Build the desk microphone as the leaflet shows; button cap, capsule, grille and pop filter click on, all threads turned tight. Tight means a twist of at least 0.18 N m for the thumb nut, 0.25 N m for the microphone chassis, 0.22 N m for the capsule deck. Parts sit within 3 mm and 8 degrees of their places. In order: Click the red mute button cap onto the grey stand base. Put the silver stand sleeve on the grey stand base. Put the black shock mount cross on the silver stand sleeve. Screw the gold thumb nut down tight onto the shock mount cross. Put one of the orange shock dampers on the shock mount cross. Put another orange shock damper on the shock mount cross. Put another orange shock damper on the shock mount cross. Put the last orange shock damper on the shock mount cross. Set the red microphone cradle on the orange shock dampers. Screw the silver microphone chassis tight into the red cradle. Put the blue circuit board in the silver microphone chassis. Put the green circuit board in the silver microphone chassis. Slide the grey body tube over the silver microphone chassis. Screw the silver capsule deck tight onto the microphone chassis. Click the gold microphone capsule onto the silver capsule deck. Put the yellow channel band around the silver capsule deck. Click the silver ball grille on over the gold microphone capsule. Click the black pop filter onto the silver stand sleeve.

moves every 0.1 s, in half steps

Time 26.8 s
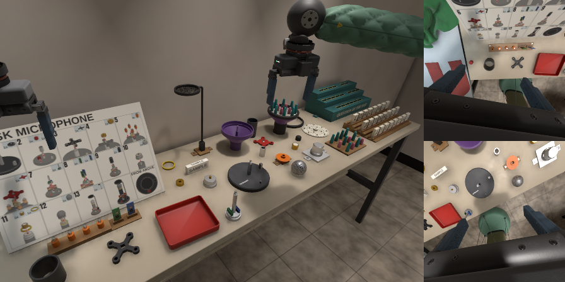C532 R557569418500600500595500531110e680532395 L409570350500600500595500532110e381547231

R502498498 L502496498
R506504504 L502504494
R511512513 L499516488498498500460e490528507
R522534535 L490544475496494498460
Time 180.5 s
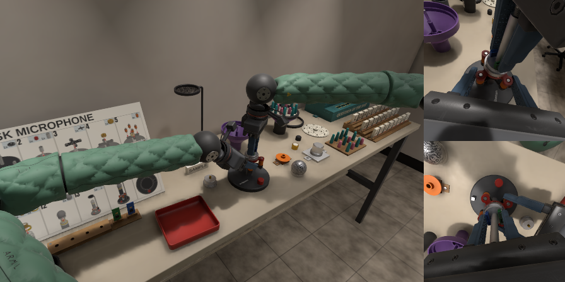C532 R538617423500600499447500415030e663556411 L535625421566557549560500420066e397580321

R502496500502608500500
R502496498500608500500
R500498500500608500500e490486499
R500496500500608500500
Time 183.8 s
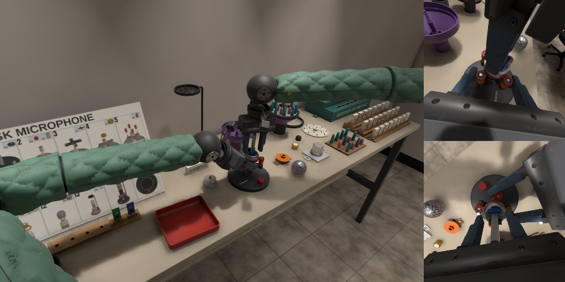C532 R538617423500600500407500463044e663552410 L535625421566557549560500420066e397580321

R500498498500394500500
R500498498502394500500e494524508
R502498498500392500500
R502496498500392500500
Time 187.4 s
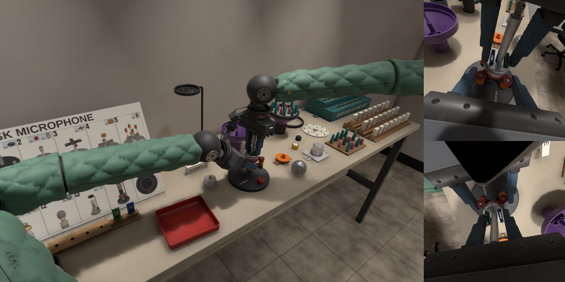C532 R538617423500600500441500580043e663545407 L535625421566557549559500419076e397580321

hold
L500498498
R500490498 L498494494
R500480496 L491490491
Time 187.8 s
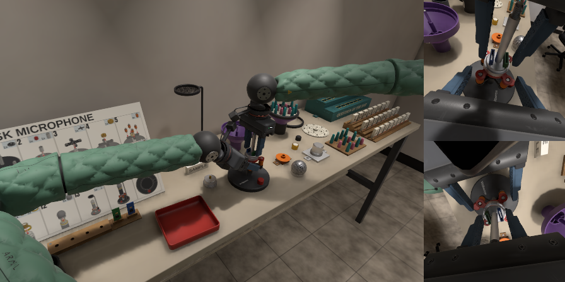C532 R538616423500600500442500581044e663544407 L534624421566557550560500420085e397580320

R500454496e492482496 L477478479500502502500
R500422498 L458466466498504502460
R500408498 L443468457496512506460
R502414500 L433484454491526515460e471524452
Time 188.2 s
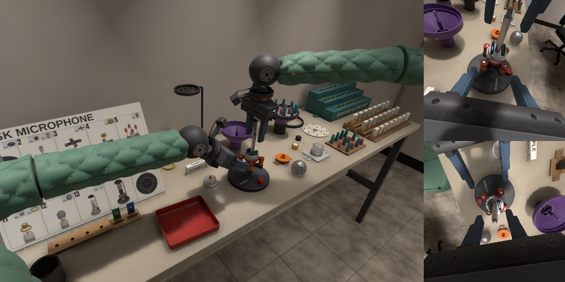C532 R538601423500600500442500581044e663538405 L524619413566561544555501417058e391577311

R502424504 L429496454489538521463e480546465
R510444527 L415506449488550527500e480538465
R519460555 L396510438488564535500e486516473
R531480588 L379512429491574543500e491498479
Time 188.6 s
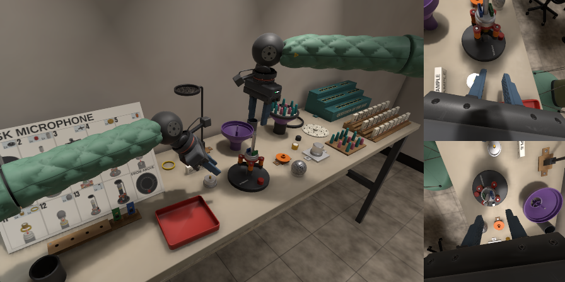C532 R540590432500600500442500581044e664535403 L504621402562577513518501402032e387582302

R539490614 L371512428495580546500e493482482
R544500626 L368512432501580548500e491484479
R546496633 L360510432509582548500e488484469
R544500632 L358510437517580547500e483484453
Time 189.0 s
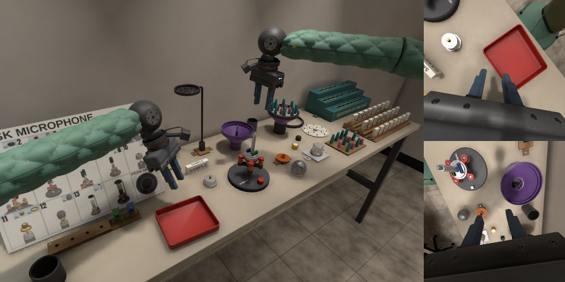C532 R548590456500600499442501581044e664539405 L479623389537592489468502405032e383578294

R542506630 L360510440523578543500e478490435
R539526622 L373508448524572539500e478496427
R537554610 L387506455526566532500
R527568579 L422504469519548521500
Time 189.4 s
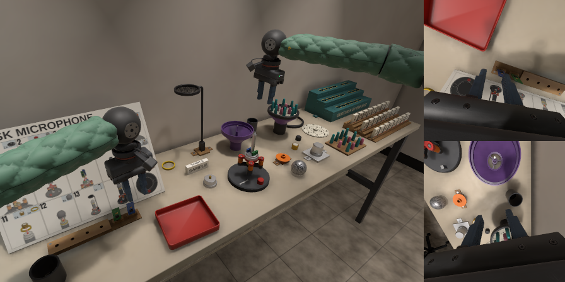C532 R556598484500600499442501581044e660545408 L450626377504600497421501439032e378577276

R514560539 L461500484509524511500
R507540514 L488498495504510506500
hold
hold
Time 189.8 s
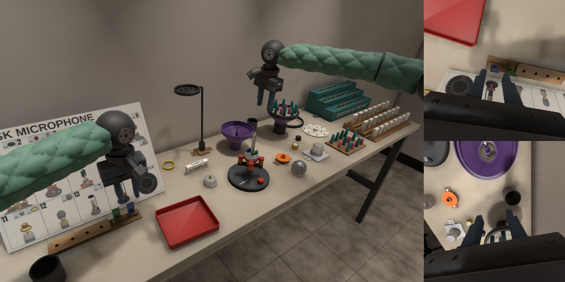C532 R558605487500600499442500581044e659550410 L447626376500600500417500445032e377578271

hold
hold
hold
L502496500
L502496502
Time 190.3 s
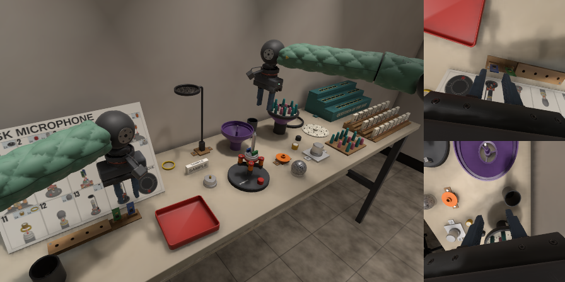C532 R557605487500600500442500581044e659550410 L447626376500600500417500445032e377578271

hold
hold
L504498498
L504502498
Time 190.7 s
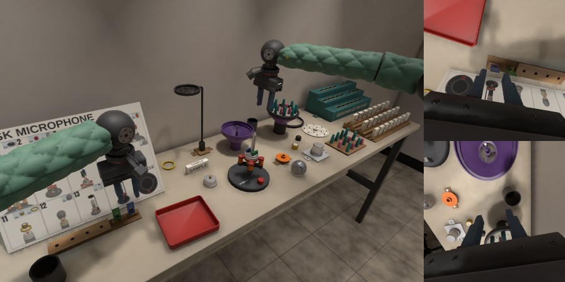C532 R557605487500600500442500581044e659550410 L447626376500600500417500445032e377578271

L502508498
L502522498
L502532498
L502532498
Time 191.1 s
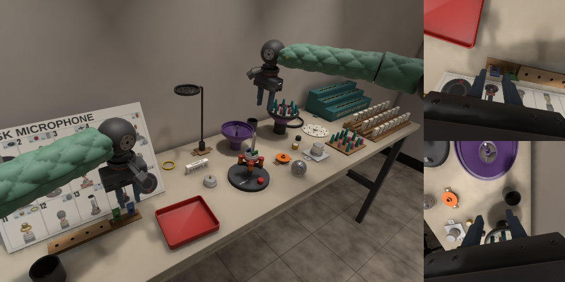C532 R557605487500600500442500581044e659550410 L447632376500600500417500445032e377580271

L502524498
hold
L504500498
L504496498500498500468
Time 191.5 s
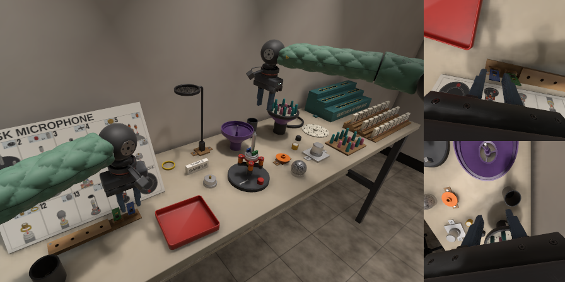C532 R557605487500600500442500581044e659550410 L447634376500600500417500444032e377581271

hold
L502496500500500500500
hold
hold
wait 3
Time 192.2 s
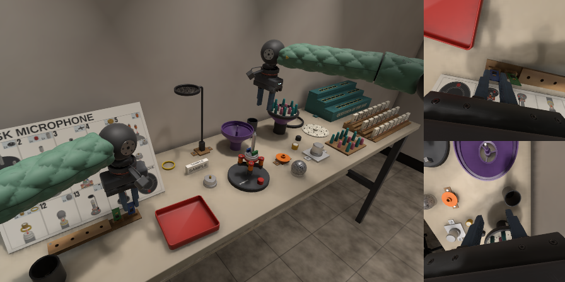C532 R557605487500600500442500581044e659550410 L447634376500600500417500444019e377581271

L502486498e503490510
L502470500
L506438502
L516412507
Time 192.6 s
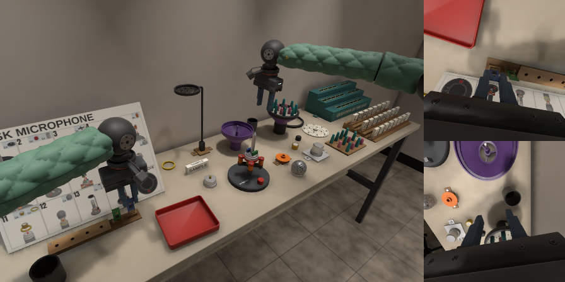C532 R557605487500600500442500581044e659549410 L447628376500600500417500444019e377578271

L547392523
L579386541498498500500e530450598
L606388556496496500500e546438625
L620394563496496498500e556438633
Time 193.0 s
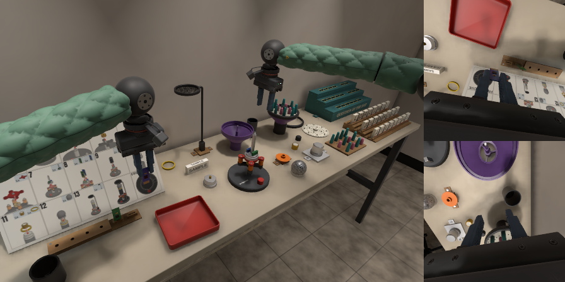C532 R557605487500600500442500581044e659550410 L462605384501600499418500443019e383567288

L626418564e566452636
L626444564498498498500e572462632
L624472565498496498500e576474624
L626488564500496496500e581482619
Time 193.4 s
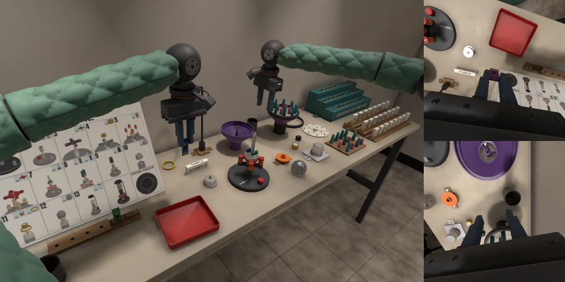C532 R557605487500600500442500581044e659549410 L485593397501600496419499441019e397557315

L624498565500496496500e585492615
L624498565498496498500e591496613
L624500565498496498500e599494608
L624498565e600496598
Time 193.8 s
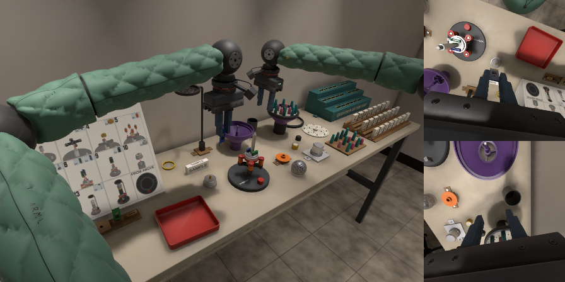C532 R558605487500600500442500581044e659549410 L515593413503600494421499439019e416553338

L614498559500498498500e597500586
L601504552500498498500e589508575
L564526534500498498500e557522551
L529544514e526532528
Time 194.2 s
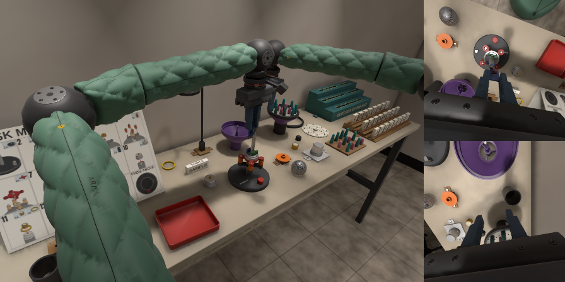C532 R558605487499600500442500581044e659549410 L535594424504600493422499438019e433553352

L504544504e507536516
L498530498e503528510
L498514496e504516508
hold
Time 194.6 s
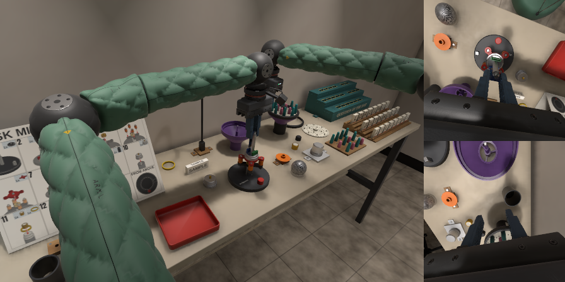C532 R557605487500600500442500581044e659549410 L537603425505600493422500438019e433556353

L500496498
hold
hold
hold
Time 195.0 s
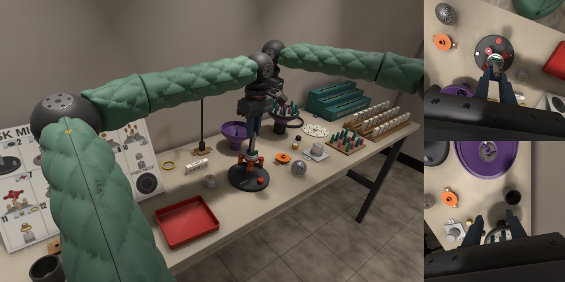C532 R558605487500600500442500581044e659549410 L537603425505600493422500438019e433556353

L498496496
L494496494
hold
hold
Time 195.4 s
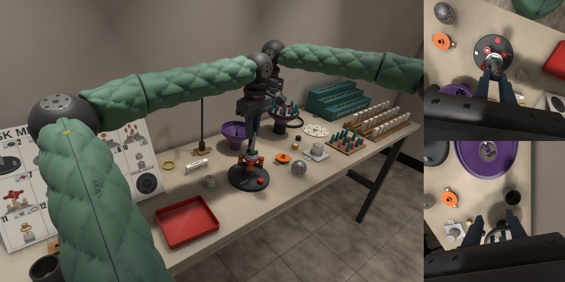C532 R558605487500600500442500581044e659549410 L536603425505600493422500438019e432556353

hold
L500498498502498500500
L500500500504498502500
L498506498
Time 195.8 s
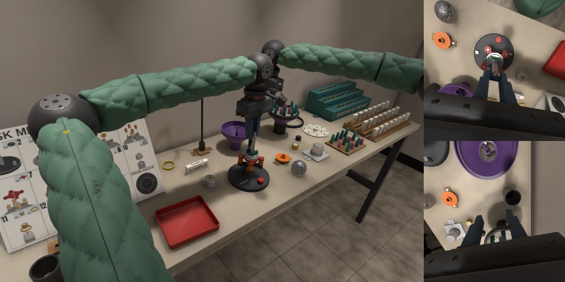C532 R558605487500600500442500581044e659549410 L536603425504600495422500437019e432556353

L498508496
L498508498
L500504498
L500502498
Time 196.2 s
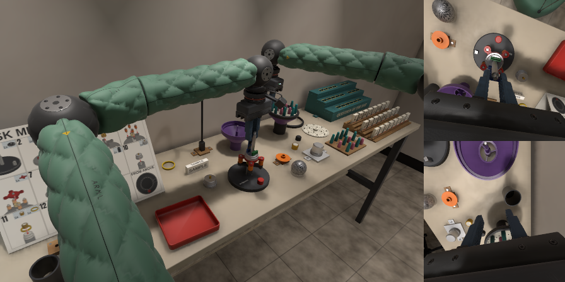C532 R558605487500600500442500581044e659549410 L536605425504600495422500437019e432557353

hold
hold
L500498498
L500492498
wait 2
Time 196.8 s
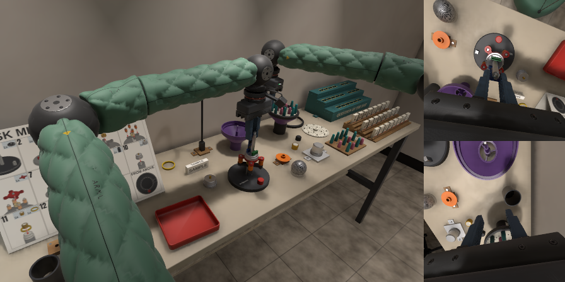C532 R558605487500600500442500581044e659549410 L536604425504600495422500437019e432557353

L500498498
L500500498
L500504498
L498504496
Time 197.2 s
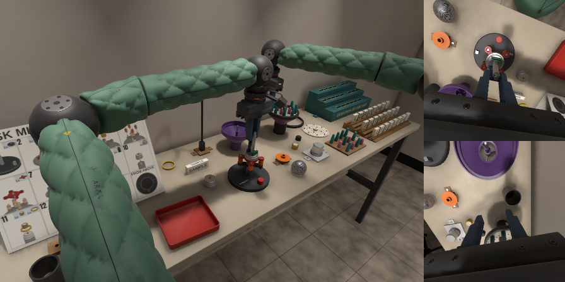C532 R558605487500600500442500581044e659549410 L536605425504600495422500437019e433557353

L498502496
hold
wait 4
L502498498
hold
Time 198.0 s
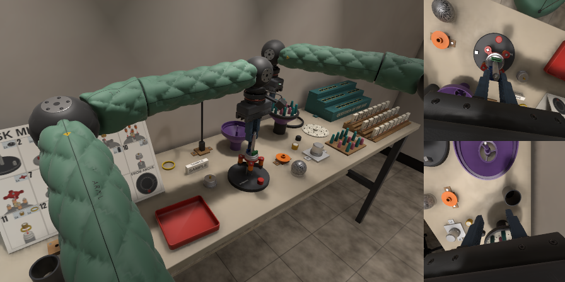C532 R558605487500600500442500581044e659549410 L536606425504600495422500437019e432558353

hold
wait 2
L500500498
L500506498
L498510496
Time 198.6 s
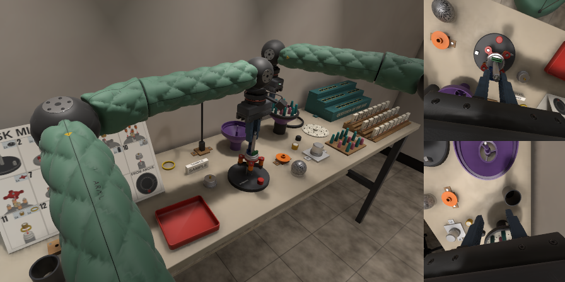C532 R558605487500600500442500581044e659549410 L537606426504600495422500437019e433558354

L498508496
L500504498
L500500498
hold
hold
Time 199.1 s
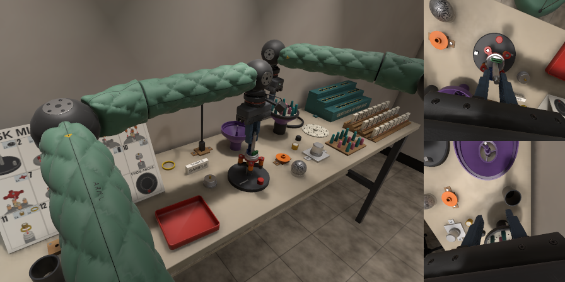C532 R558605487500600500442500581044e659549410 L536608425504600495422500437019e432559354

L500500498500500500512
hold
hold
hold
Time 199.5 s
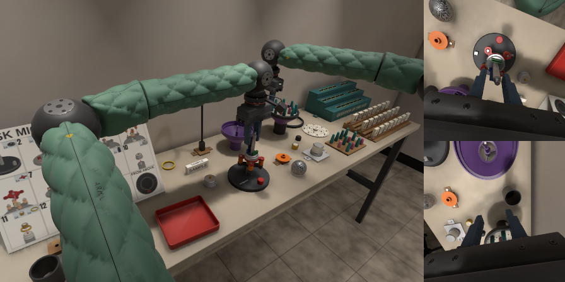C532 R558605487500600500442500581044e659549410 L537608426504600495422500437031e433559354

L498490496
L498478496
L500456498e508484502
L500430498e512468499
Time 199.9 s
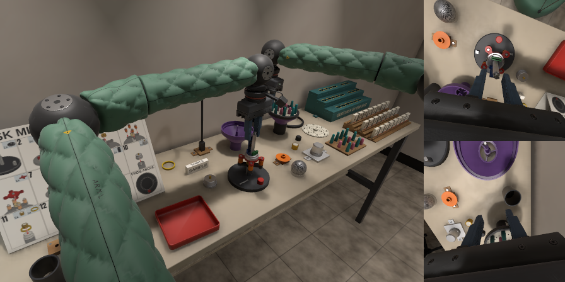C532 R558605487500600500442500581044e659549410 L536602426504600495422500437031e433557353

L498424496500498500500
L494442492500494500500
L471468482500476500500
R498498498 L438484466502446500500e449494459
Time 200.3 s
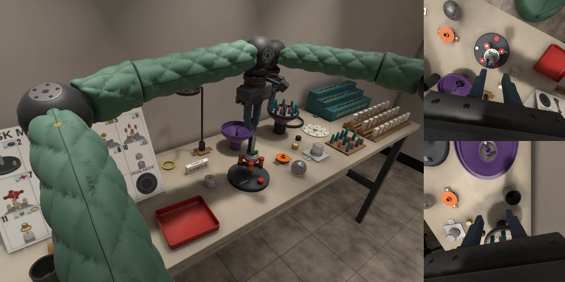C532 R558605487499600500442500581044e659549410 L533592423504600496431500428031e432550350

L407494450502420500500e424490434
L386496437500400502500e409488413
L382496431500394502500e412490407
L375498429500388502500e414490397
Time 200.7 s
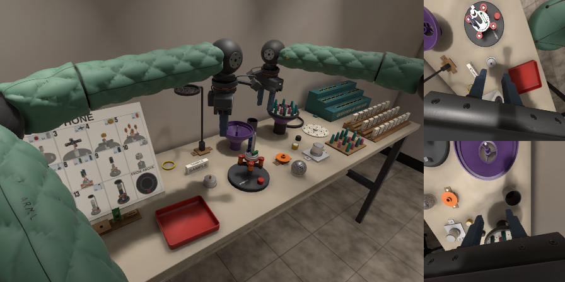C532 R558605487500600500442500581044e659549410 L509592410505600501497501400031e413546331

L376496431498390502500e419494395
L378496431498390502500e427500394
L375498429498390502500e433504392
L377500429498390502500e441506393
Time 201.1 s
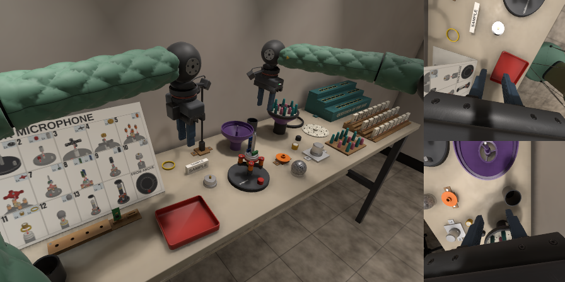C532 R558605487500600500442500581044e659549410 L482592395502600503571500430031e396545306

L380512431496392502500e446516395
L380536431496392502500e448534397
L380566431496390502500e450548397
L378590431498390500500e453560393
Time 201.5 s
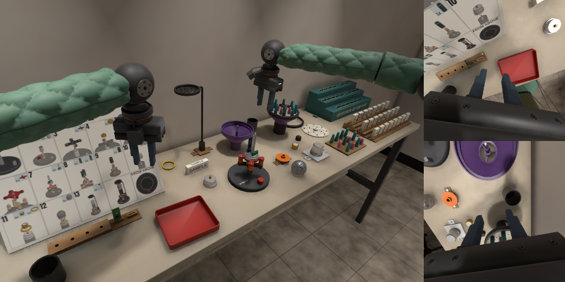C532 R557605487500600500442500581044e659549410 L459600382500600502600500493031e384551280

L390602437498400500500e462564404
L409604445498416500500e473560423
L440588462498442500500
L473558482498472502500
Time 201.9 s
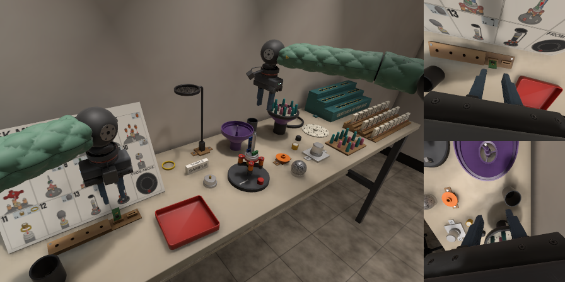C532 R557605487500600500442500581044e659550410 L439623370501600500584499554031e377563260

L496528494500490502500
L502508500
hold
hold
